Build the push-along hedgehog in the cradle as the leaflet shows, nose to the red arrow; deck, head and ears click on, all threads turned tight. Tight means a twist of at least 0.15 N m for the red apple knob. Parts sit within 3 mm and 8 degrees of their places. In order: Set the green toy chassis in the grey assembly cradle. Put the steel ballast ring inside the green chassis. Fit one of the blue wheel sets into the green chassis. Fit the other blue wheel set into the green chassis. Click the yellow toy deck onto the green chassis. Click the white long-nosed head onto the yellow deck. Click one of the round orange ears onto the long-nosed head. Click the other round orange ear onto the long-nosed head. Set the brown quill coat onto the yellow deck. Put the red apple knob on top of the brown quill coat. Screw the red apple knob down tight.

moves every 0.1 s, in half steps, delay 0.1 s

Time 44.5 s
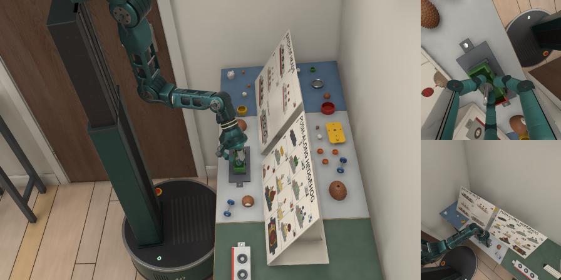C546 R482836545500600500453500589022t500481654i513507650m479512654e412777587

Ri503501500
hold
hold
Ri503501500
hold
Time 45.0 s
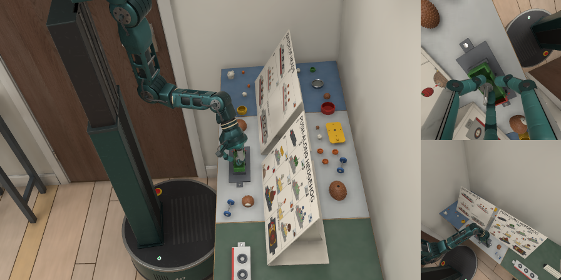C546 R482836545500600500453500589024t500480654i515509650m479512654e412777587

Ri503501499
Ri505503502
Ri506503502
Ri505503502
Ri504502501
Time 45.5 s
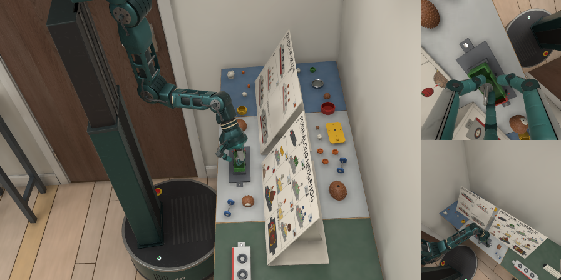C546 R482836545500600500453500589028t500481654i520512651m479512654e412777587

hold
hold
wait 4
R500506500
R500512500
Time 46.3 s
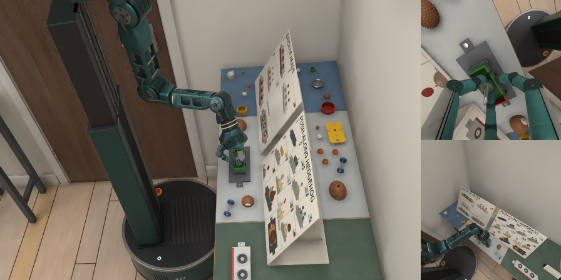C546 R482836545500600500453500589031t500481654i524514652m479512654e412777587

R500516500
R500514500
R500510500
R500508500
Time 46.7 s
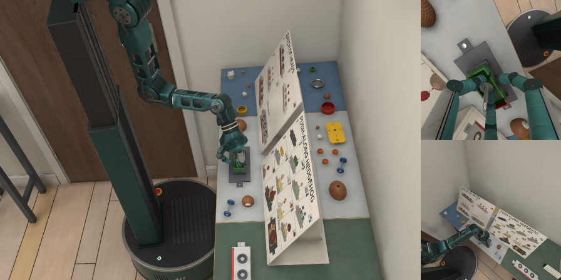C546 R482838545500600500453500588031t500480654i524514652m479512654e412777586

hold
hold
hold
hold
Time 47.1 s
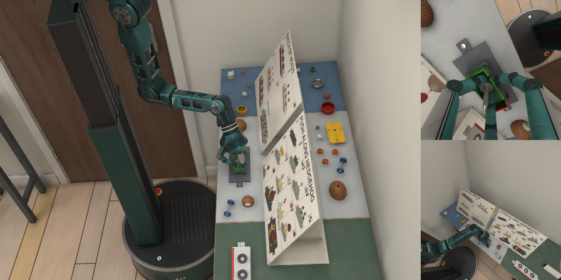C546 R482839545500600500453500589031t500480654i524514652m479512654e413777586

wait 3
Rt500501499m502499499
Rt500501500m501500500
Rt500499500i501501500m499500500
Rt500498500i502501500m498501500
Rt500497500i503502500m498501500
Rt500497500i503502500m497502500
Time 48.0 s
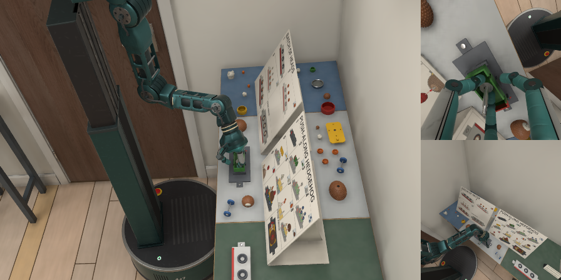C546 R481839545500600500453500589034t500478654i525514652m478513654e412777586

Rt500493499i504502500m497502499
Rt500495499i502501500
Rt500497499i499500500m499501498
Ri497499500m500500499
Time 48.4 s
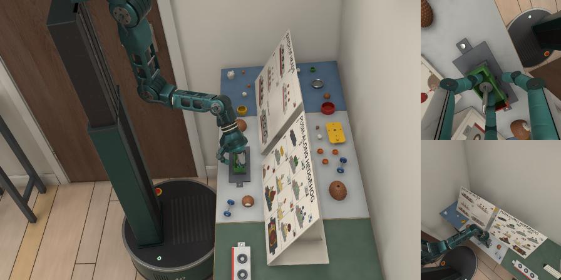C546 R481839545500600500453500589042t500473653i528516652m475514653e412777586

Rt500500499i499499500m501500499
Ri499499500
Rt500504499i496498499m504498499
Rt500507498i492495497m508495497
Rt500509497i490494496m510494496
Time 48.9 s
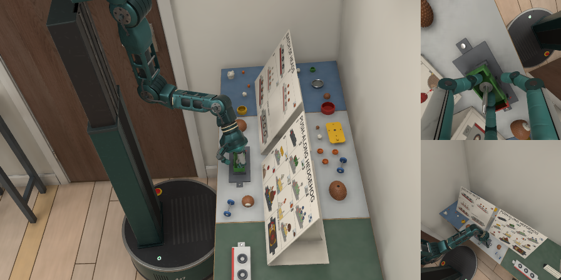C546 R482839545500600500453500588039t500474652i526515652m477513652e412777586

R500492502t500504499i495497498m505497498
R500478500t500491501i508504502m493504501
R500460500t500478501i520512503m481511502
R500444500t500475501i523513503m478513502
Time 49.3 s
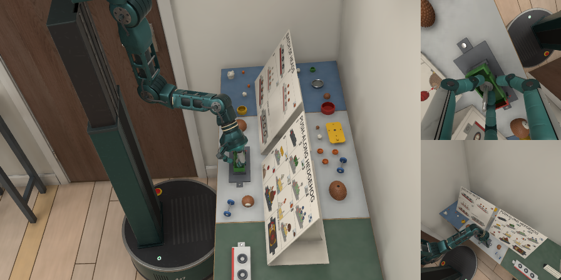C546 R482838545500600500453500588029t500476651i519511650m480511650e412777587

R500434500
R500432500
R505448493498504496500
R512474485493510489500
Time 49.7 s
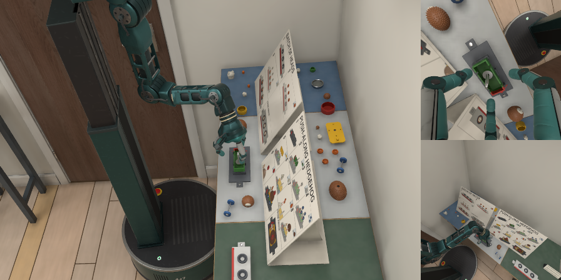C546 R482825545501600500454500589078t500452652i541524653m459523652e413777586

R507494475488520477500
R491502469483530468500
R478504462483538468500
R475506454492546477500
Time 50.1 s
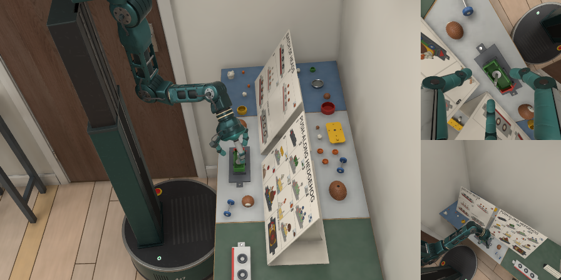C546 R483822541514599491467513593080t500452652i542524653m458524652e409777588

R480508440500556484500
R486510423505566487500
R487514413507572489500
R486514407509576487500
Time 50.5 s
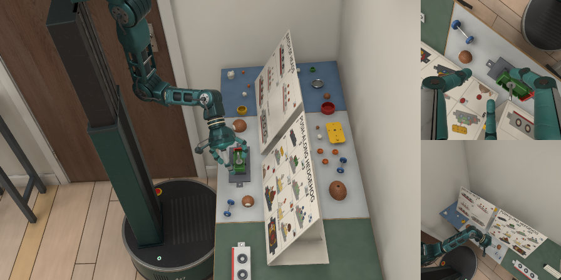C546 R479823528523596481507518598080t500452652i542524653m458524652e410777588

R485512409507574487500
R483510413505568487500
R487510429503556488500
R490508447503544490500
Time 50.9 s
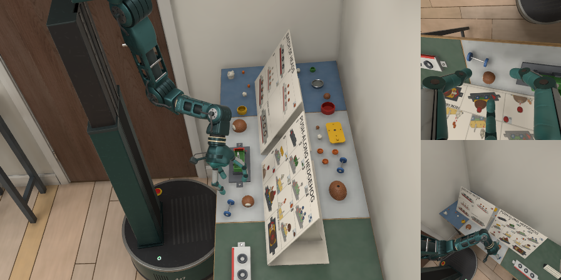C546 R476826509521595475556509582080t500452652i542524653m458524652e422777579

R495504468501528494500
R499500486
R498500498
R498500500500500500500
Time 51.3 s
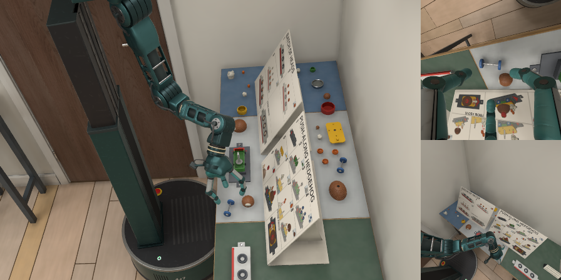C546 R474827501520594472573504568080t500452652i542524653m458524652e427775574

hold
hold
R502500500
hold
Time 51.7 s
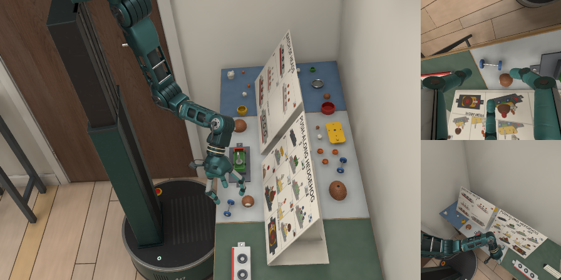C546 R474827501520594472573504568080t500452652i542524653m458524652e427775574

hold
hold
R505504493509500507500
R511512487522500516500
R518522476533498525500
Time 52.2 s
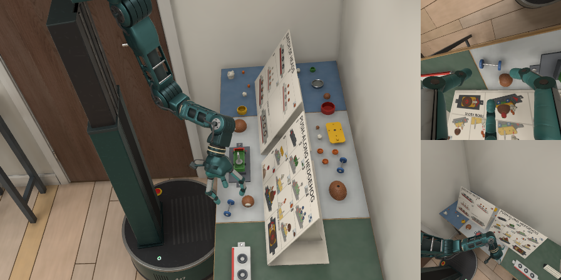C546 R474827501519595474573504568080t500452652i542524653m458524652e428775573

R521534472537496528500
R518546476530498521500
R511554487517500512500
R504554496507500505500
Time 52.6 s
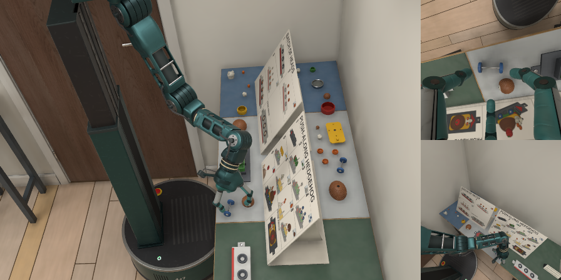C546 R478834497502600497572501570080t500452652i542524653m458524652e443767557

R500544500
R498528502
hold
hold
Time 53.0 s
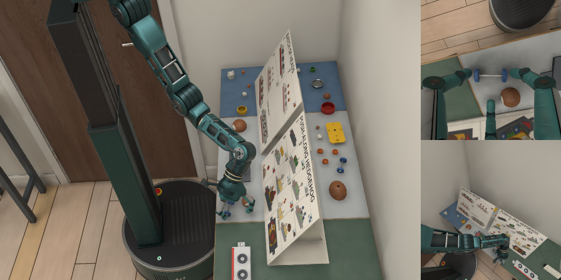C546 R478844496500600500572500570080t500452652i542524653m458524652e447763552

hold
hold
Rt500503500i498499500m502499500
Rt500508500i493496500m507496500
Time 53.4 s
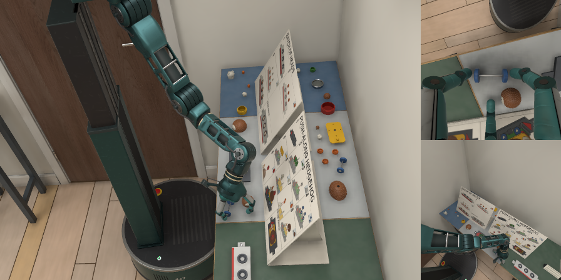C546 R478844496500600500572500570080t500452652i542524653m458524652e447763553

Rt500512500i490494500m510494500
Rt500512500i489494500m510494500
Ri493496500
Rt500502499i496497498m502499499
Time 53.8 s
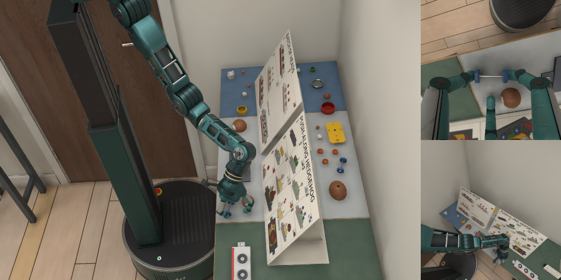C546 R478844496500600500572500570061t500461653i535520653m468518652e447763553

R500498502t500503498i492496497m503499498
R502482502500500498500
R502462502496500496500t500509498i491495498m505497499
R499448508485500488500
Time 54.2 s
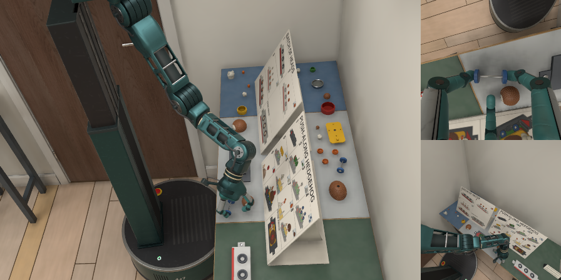C546 R478841496501600499572500570058t500460652i534520652m471517651e446764553

R498444518474500481500
R498442536463500472500
R501438552456500464500
R503438568462498466500
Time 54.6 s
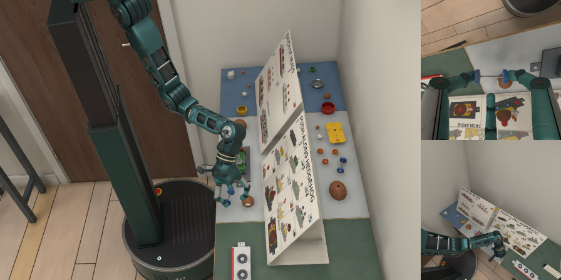C546 R479829501516596479572503569055t500461652i535520652m475515651e435772566

R506444576481498476500
R506454578495494488500
R510466579502486496500
R511476589500470504500
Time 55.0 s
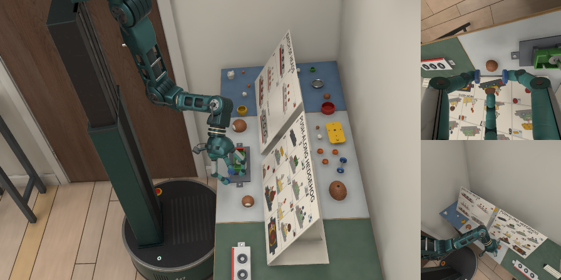C546 R480818516531589467570502571055t500461652i535520652m475514650e421777581

R512482601495448511500
R510490599488432515500
R509500586484424516500
R513508567482422516500
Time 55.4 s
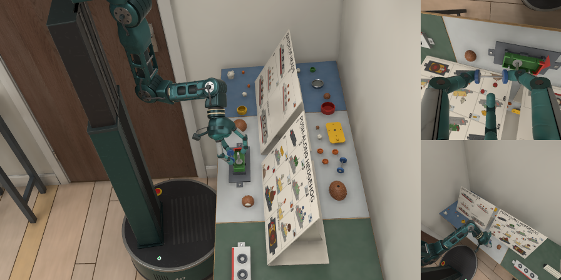C546 R482815536534591475539511592055t500461652i535520652m475514650e410777587

R519512552479422514500
R525514544480422516500
R524518540482424518500
R522520538488426523500
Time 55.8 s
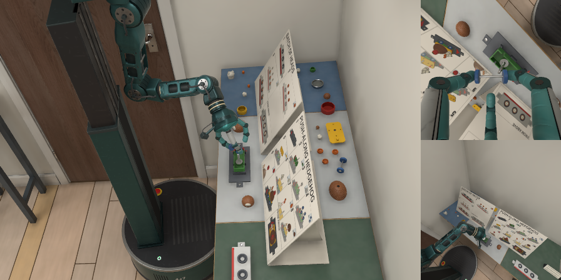C546 R486817547535592481483526595055t500461652i535520652m475514650e400776589

R520524538495428531500
R519526532500434536500
R519530526504442538500
R506530523508454535500
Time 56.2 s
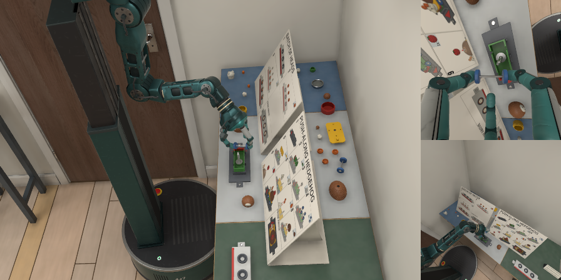C546 R490823554520598492435520573055t500461652i535520652m475514650e402776589

R485530526509466529500
R470532523508474521500
R470538517505480514500
R479532510503488506500
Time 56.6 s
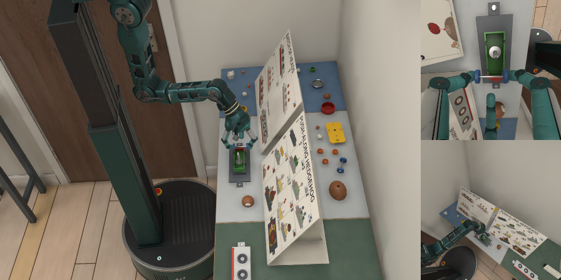C546 R486830559502600500417502556055t500461652i535520652m475514650e408777588

R490518505500494502500
hold
R502500500
hold
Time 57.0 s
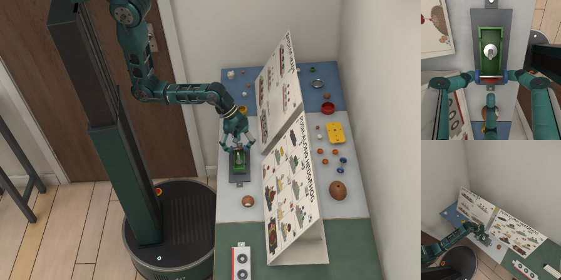C546 R484833560500600500415500552055t500461652i535520652m475514650e406777588

hold
hold
hold
hold
hold
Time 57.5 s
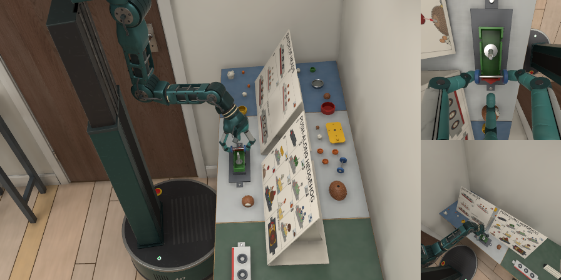C546 R485833560500600500415500552055t500461652i535520652m475514650e406777588

R500502500500502498500
R500504498500504496500
R500508498
R500512498500502496500
R500518500
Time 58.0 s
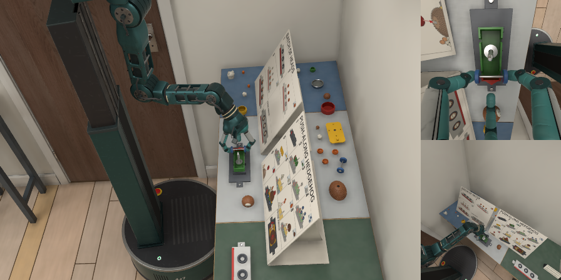C546 R485834560502600500416502554055t500461652i535520652m475514650e405777588

R500522500
R500522500
R500518500
R500516500
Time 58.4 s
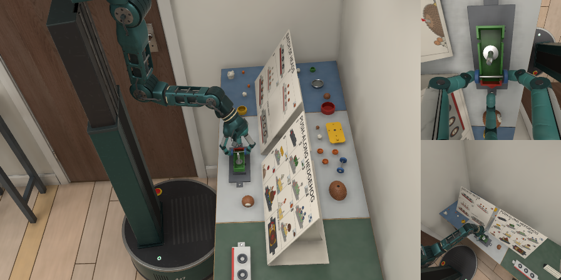C546 R485838560503600500416503554055t500461652i535520652m475514650e405777589

R500516500
hold
hold
hold
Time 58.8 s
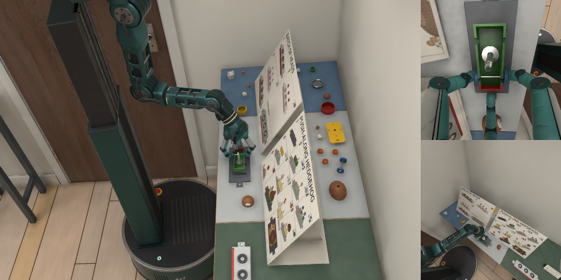C546 R485841560503600500416503554055t500461652i535520652m475514650e405777589

R500502500
hold
hold
hold
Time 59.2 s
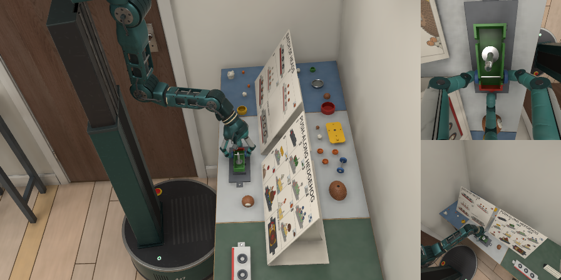C546 R485841560503600500416503554055t500461652i535520652m475514650e405777589

Rt500504499i495498499
Rt500501500i499500500
Rt500499500i501500500m499501500
Rt500498500i501501500m498501500
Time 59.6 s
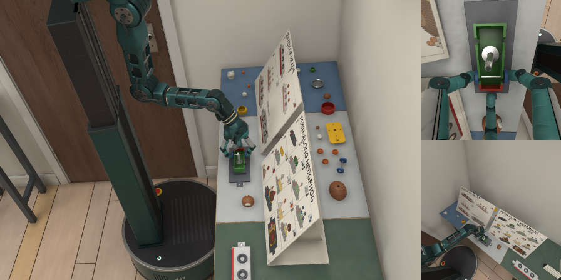C546 R485841560503600500416503554056t500461652i536521652m475514650e405777589

Rt500498500i502501500m497502500
Rt500497500i502501500m497502500
Rt500495500i504502500m491505501
Rt500496500m490506501
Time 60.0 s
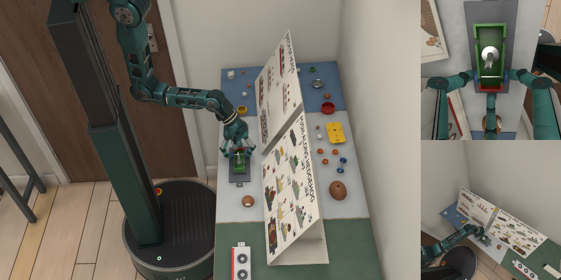C546 R485841560503600500416503554062t500458652i538522652m472516651e405777589

Rt500499500i501500500m491505501
Rm495503501
hold
hold
R500488500
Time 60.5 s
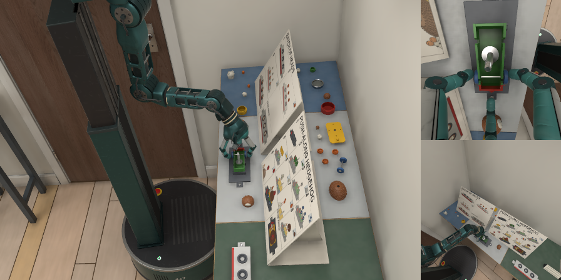C546 R485841560503600500416503554073t500455652i539523652m462522652e405777589

R500476500
R500464500
R504456500
R517444492500500498500
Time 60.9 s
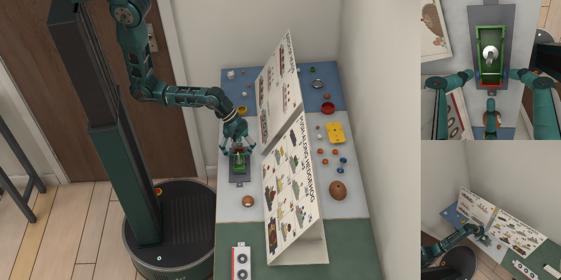C546 R485837560503600500416503554073t500456652i539523652m462522652e405777589

R531438485497502494500
R530436483495502488500
R518436484492502485500
R502422480490506477500
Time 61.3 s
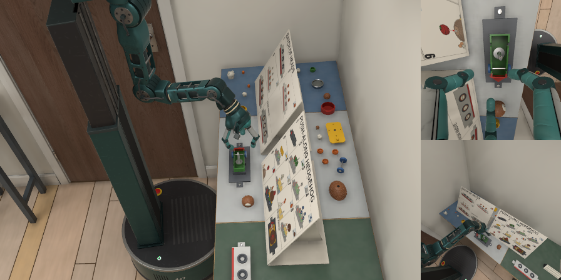C546 R490825558508600498417508555073t500456652i539523652m462522652e408777588

R489406475487510473500
R483394470490512479500
R482390462495514486500
R493392448497518494500
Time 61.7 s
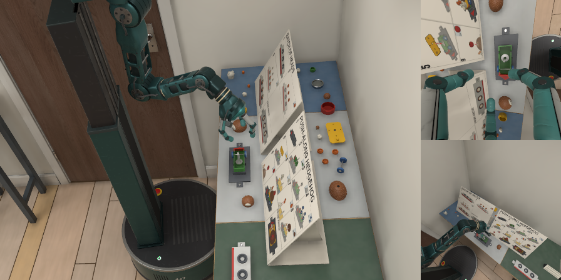C546 R489806552523597490423525558073t500456652i539523652m462522652e403777590

R504398439498518498500
R513400430498518498500
R514404424498518498500
R514414424498518498500
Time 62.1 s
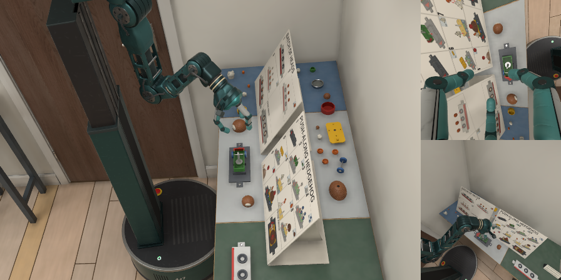C546 R489784541526595485432529567073t500456652i539523652m462522652e417777584

R513426432496516498500
R510444445498512498500
R508460461498508498500
R504478478
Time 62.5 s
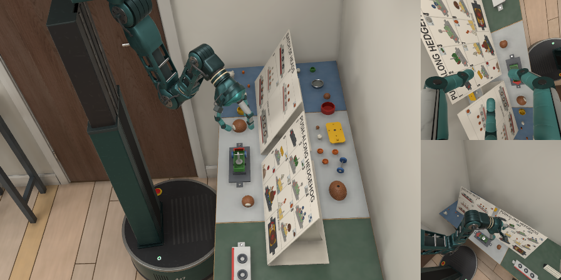C546 R491769526526595481440531574073t500456652i539523652m462522652e435774572

hold
hold
hold
hold
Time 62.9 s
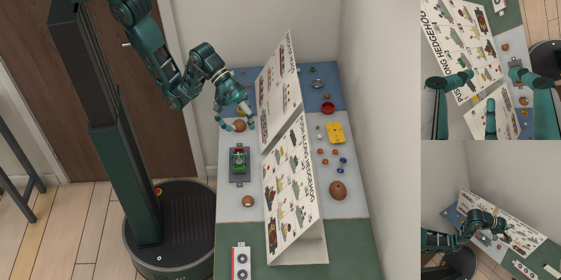C546 R492766523526595480441532574073t500456652i539523652m462522652e437772569

Ri491495500
Ri491495503
Ri491495503
Ri491495503
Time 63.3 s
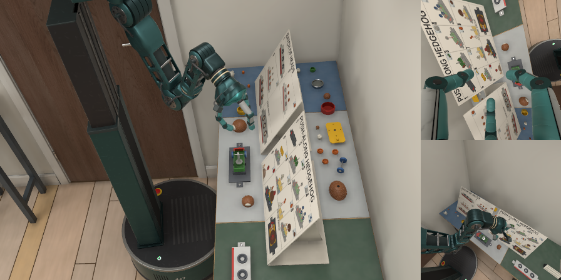C546 R492766524526594480441532574068t500456652i534519653m462522652e437772569

Ri490494501
Ri488493500
Ri486492498
Ri486492497
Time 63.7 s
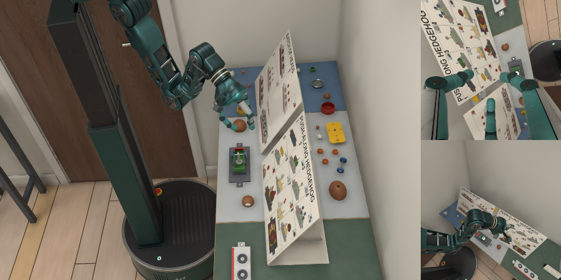C546 R492766524526594480441532574060t500456652i523513656m462522652e437772569

Ri489493497
hold
hold
hold
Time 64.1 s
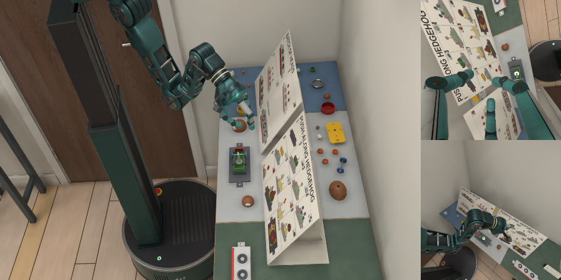C546 R492766524526594480441532574049t500456652i509505653m462522652e437772569

R500490500e502490500
R500476500e502474500
R500466500e500464500
R500470500e500468502
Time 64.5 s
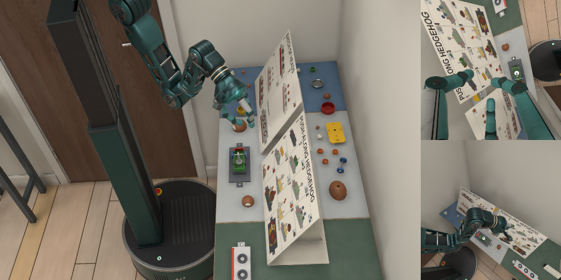C546 R492763524526594480441532574048t500456652i508504653m462522652e438770569

Re500482502
R500496502
hold
hold
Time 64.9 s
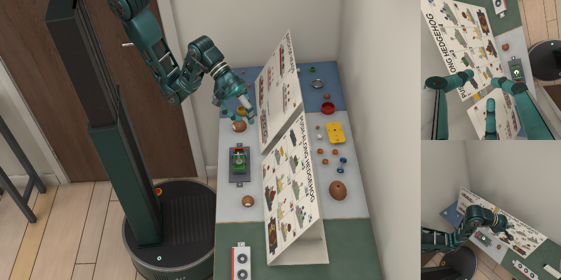C546 R492760524526595480441532574048t500456652i508504653m462522652e437766569

hold
hold
B506500502
B517500506
B532500508
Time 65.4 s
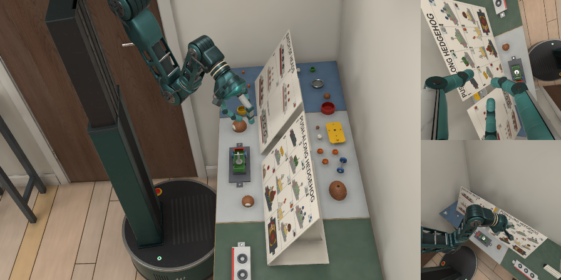C546 R492760524526594480441532574048t500456652i508504653m462522652e438766570

B544500507
B554500508
B561500512
B565500514
